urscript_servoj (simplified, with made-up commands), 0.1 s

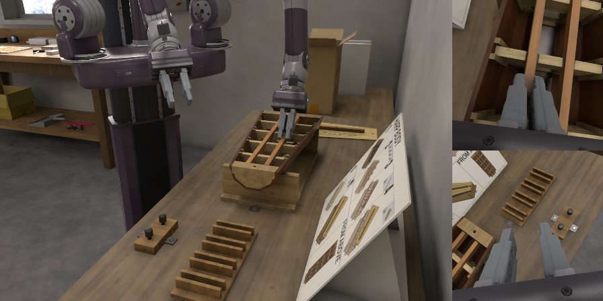R joints -46 -4 52 117 -115 38 -19, 382 -32 280, 72 -6 -70, -9 -100 0, 30. L joints 40 21 63 92 87 34 8, 355 275 126, 38 -40 -83, -72 -69 1, 11. Torso joints 846. Base. Camera 1192 -296 516, -83 39 -40, 43 90 -2
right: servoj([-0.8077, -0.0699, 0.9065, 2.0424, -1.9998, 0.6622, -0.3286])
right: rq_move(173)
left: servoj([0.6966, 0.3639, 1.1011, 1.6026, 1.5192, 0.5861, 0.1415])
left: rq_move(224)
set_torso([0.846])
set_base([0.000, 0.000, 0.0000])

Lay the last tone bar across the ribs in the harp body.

left: servoj([0.6962, 0.3635, 1.1027, 1.6017, 1.5217, 0.5857, 0.1404])
left: rq_move(184)
set_base([0.000, 0.000, -0.0002])
